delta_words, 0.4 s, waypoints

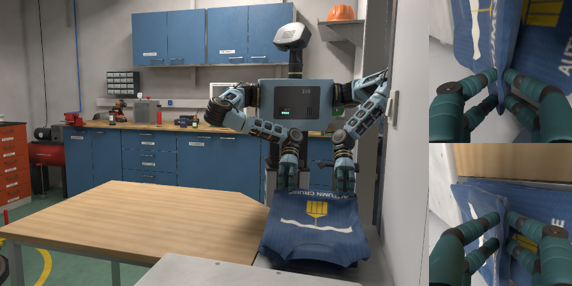R 252 362 1224, -22 73 -65, 23 69 69, 3, tips 18 -7 131, 19 12 130, -19 11 131, -19 -8 131. L 441 362 1161, -16 73 -67, 18 69 71, 2, tips 19 9 130, 19 -9 131, -19 -9 131, -19 10 131. Base. Camera 493, 0 16 99, 100 0 0

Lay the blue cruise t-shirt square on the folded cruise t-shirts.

R right 7 down 32 away 22 tipaway 2 tipright 1 close 3t501517491i500476487m500474485r500525485 L right 7 down 32 away 21 tipaway 2 cw 3 close 2t500485492i500526486m500526484r500475485 B500500500
